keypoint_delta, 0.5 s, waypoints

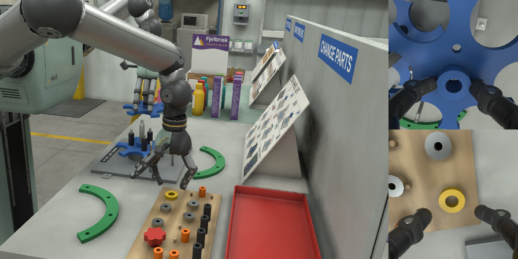R -33 440 823, -1 100 0, -96 -1 27, 45, tips 0 -32 145, 23 98 133, 0 30 147, -23 103 129. L -134 325 1159, -1 100 0, 12 0 99, 30, tips 0 25 145, 23 -78 145, 0 -22 147, -23 -77 145. Base. Camera 495, 2 34 94, 100 -6 0

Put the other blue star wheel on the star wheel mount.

R500500499495500502504500500t500500500i500504496m500499500r500501500 L493488414500500483501500513t500487496i500499500m500519494r500500500 B500500500
